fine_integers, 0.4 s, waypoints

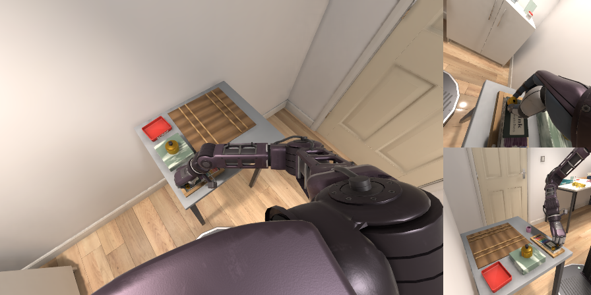R 363 13 826, -1 0 -100, 14 99 -1, 6, tips 12 26 105, 13 52 106, 5 37 57, -8 35 50, -18 34 46. Base. Head -22 61. Camera 112 -26 1507, 46 -18 -87, -37 -93 0
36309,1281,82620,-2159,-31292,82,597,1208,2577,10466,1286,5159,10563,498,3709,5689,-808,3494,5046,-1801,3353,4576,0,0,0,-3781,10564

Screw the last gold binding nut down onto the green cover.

36226,1374,82630,-13458,-28355,31,0,1406,3281,10267,1385,4461,10371,487,3692,5710,-810,3501,5029,-1784,3354,4571,0,-26,1,-3776,10558
